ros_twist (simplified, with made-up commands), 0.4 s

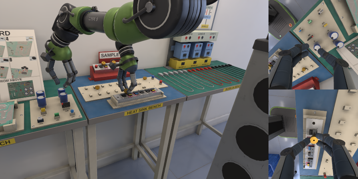R 391 113 59, 1 -1 -100, 98 18 1, 14, tips 0 -16 146, 12 15 147, -12 15 147. L 432 365 112, 0 -1 -100, 70 71 0, 24, tips 0 21 146, 12 -20 147, -12 -20 146. Base. Camera -219 439 392, 77 -46 -43, -48 -87 7

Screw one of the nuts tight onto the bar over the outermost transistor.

right_twist: {linear: {x: 0.000, y: 0.005, z: 0.001}, angular: {x: -0.01, y: -0.01, z: -1.96}}
right_gripper: {position: 0.000}
right_thumb: {thumb_x: 0.000, thumb_y: 0.000, thumb_z: 0.000}
right_index: {index_x: 0.000, index_y: 0.000, index_z: 0.000}
right_middle: {middle_x: 0.000, middle_y: 0.000, middle_z: 0.000}
left_twist: {linear: {x: 0.000, y: 0.000, z: 0.000}, angular: {x: 0.00, y: 0.00, z: 0.00}}
left_gripper: {position: 0.024}
left_thumb: {thumb_x: 0.000, thumb_y: 0.000, thumb_z: 0.000}
left_index: {index_x: 0.000, index_y: 0.000, index_z: 0.000}
left_middle: {middle_x: 0.000, middle_y: 0.000, middle_z: 0.000}
cmd_vel: {linear: {x: 0.000, y: 0.000}, angular: {z: 0.000}}
